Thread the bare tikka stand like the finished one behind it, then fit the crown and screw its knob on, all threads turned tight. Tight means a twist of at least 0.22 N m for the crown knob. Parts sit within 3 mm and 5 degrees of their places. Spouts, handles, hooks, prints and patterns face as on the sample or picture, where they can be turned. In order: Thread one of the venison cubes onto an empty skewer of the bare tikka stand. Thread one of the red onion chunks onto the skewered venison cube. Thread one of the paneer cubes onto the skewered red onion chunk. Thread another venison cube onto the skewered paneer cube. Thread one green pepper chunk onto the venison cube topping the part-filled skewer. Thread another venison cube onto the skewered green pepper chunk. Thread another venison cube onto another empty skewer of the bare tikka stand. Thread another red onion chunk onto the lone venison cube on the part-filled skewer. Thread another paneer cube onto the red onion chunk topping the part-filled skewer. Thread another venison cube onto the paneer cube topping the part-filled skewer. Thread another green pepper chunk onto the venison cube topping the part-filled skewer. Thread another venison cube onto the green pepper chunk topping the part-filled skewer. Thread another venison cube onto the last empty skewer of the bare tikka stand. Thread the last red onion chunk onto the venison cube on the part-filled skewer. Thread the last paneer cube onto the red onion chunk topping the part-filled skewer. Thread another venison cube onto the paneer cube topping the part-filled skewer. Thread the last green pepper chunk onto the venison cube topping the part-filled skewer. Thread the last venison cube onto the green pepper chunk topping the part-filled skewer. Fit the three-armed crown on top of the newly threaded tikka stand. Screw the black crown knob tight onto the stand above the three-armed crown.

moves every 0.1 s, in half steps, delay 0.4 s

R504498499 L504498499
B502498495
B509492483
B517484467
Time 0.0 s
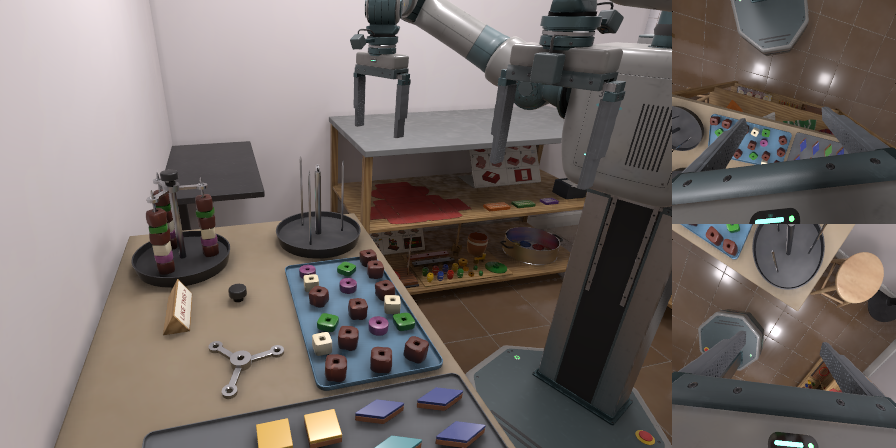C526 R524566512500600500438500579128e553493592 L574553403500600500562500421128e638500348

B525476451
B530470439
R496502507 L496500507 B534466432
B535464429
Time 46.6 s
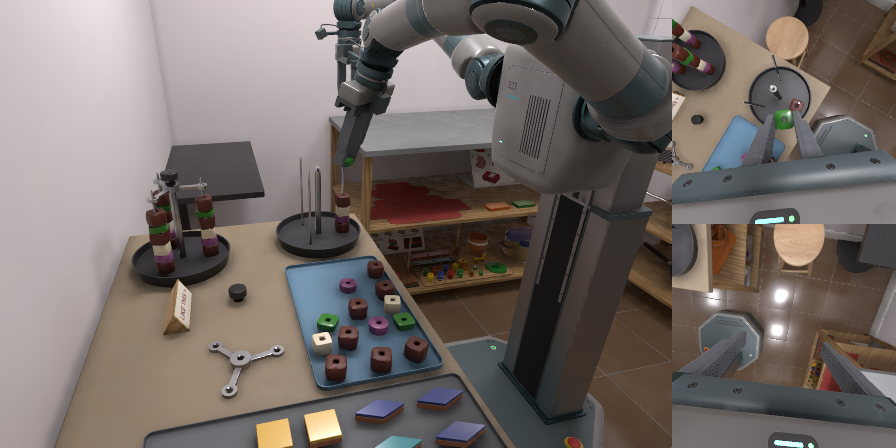C526 R507566581500600500475500597128e565494643 L503571477474595519560500580030e549491388

hold
hold
L503502499
L503508499
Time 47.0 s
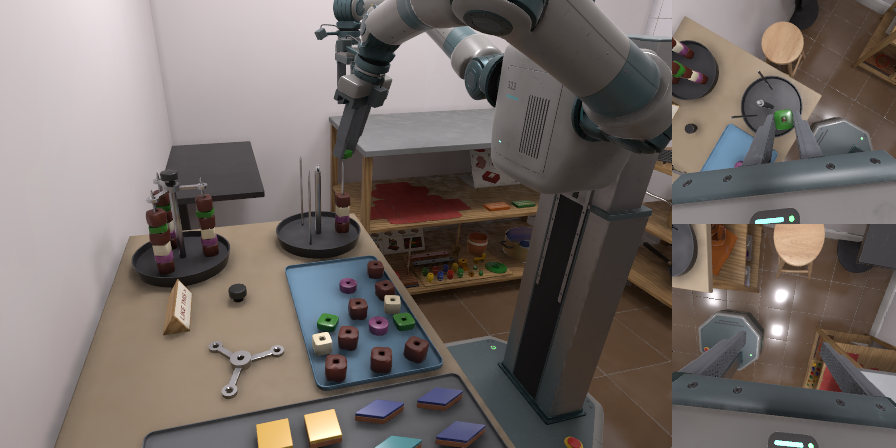C526 R507566580500600500475500597128e565494643 L503571482474595520560500580030e548491390

L503518497
L503530499
L503550499
L503570499
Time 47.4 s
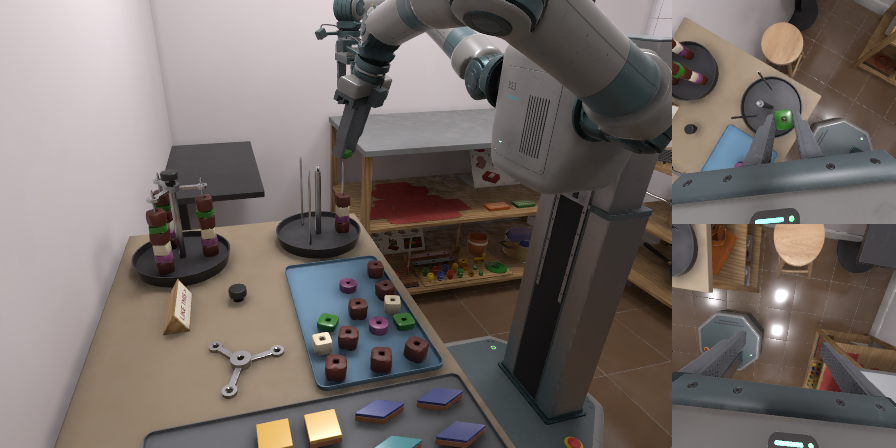C526 R507566581500600500475500597128e565494643 L503571483474595520560500580030e547491390

L503596497
L503610497e469558511
L503598497
L503572499
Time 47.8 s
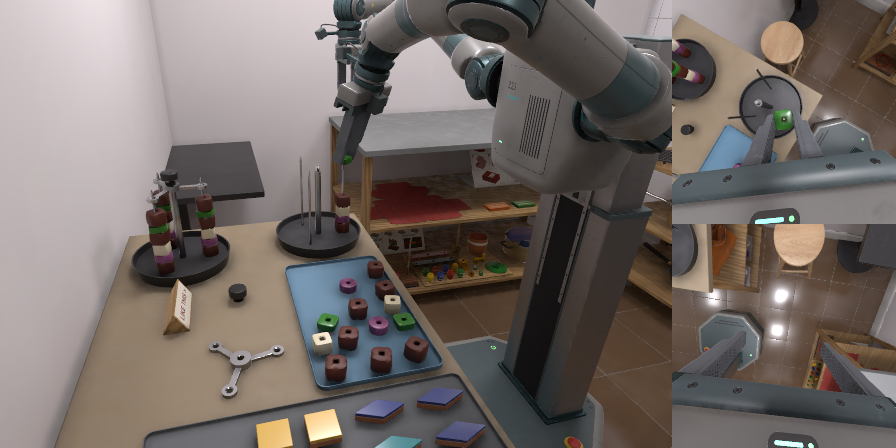C526 R507566581500600500475500597128e565494643 L502576483474594520560500580030e545495390

L503542499
hold
hold
hold
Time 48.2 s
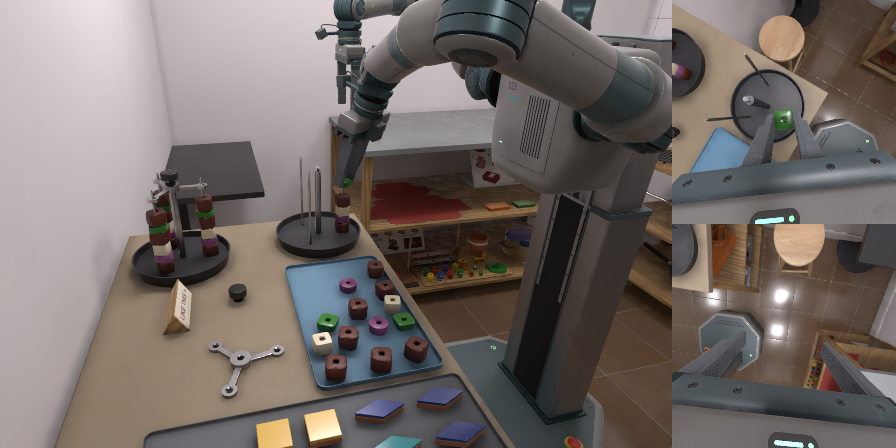C526 R507566581500600500475500597128e565494643 L502591483474594520560500580030e542502391

L503508497
hold
L503504497
L503500497
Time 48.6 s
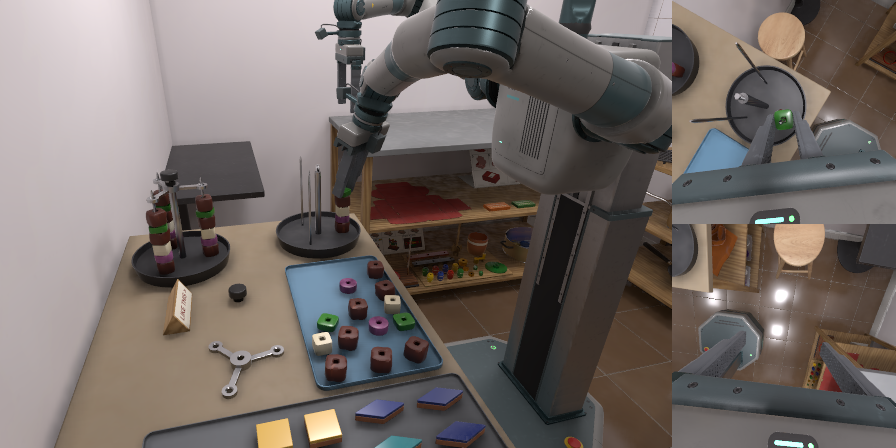C526 R507566581500600500475500597128e565494643 L502594483473594520560500580030e541503391

L503498497498500499511
hold
L503496499
hold
L506484496
L511464491
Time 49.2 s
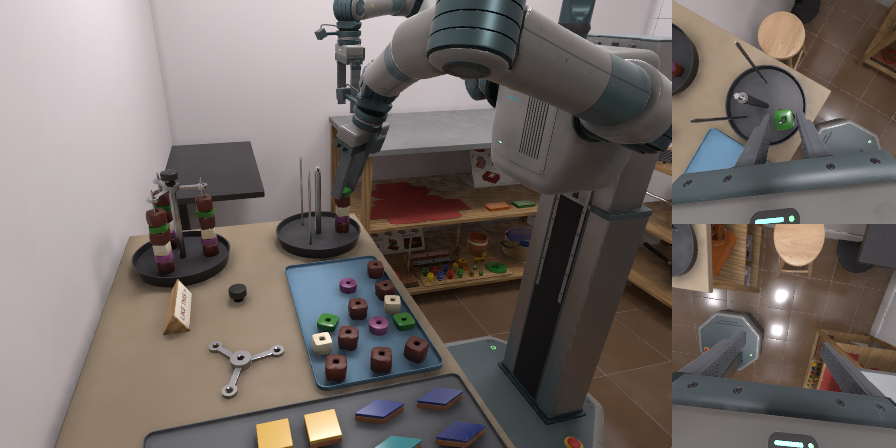C526 R507566581500600500475500597128e565494643 L502594483474594520560500580041e541503392

L522454473500504500500
L530460447500512500500
L536480424500522500500e549502415
L536502411501534498500e554522402
